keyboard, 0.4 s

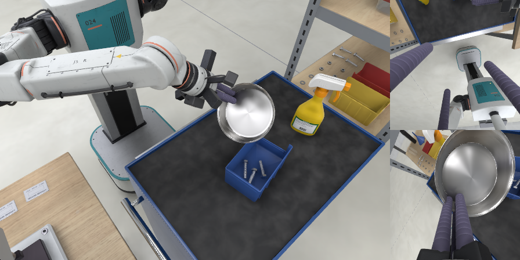R 86 500 485, 68 68 28, 43 -6 -90, 10. L 81 291 668, 0 100 0, -77 0 -64, 116. Camera 706, -1 80 60, 100 1 0

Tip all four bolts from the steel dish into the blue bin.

R> a49 r1 w7 k13 j10 x10
